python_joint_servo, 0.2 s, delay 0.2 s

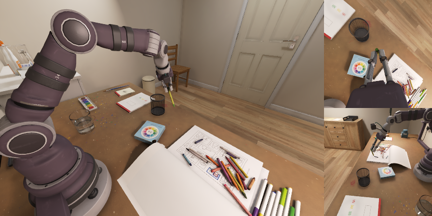R joints 1 34 -9 74 -28 40 -40, 400 29 953, 49 23 -84, 77 -57 29, 7. Camera 62 -277 1156, 58 59 -55, 71 -70 0
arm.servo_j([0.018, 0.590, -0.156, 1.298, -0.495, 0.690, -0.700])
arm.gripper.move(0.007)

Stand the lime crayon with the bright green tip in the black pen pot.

arm.servo_j([-0.010, 0.822, 0.114, 1.022, -0.445, 0.587, -0.323])
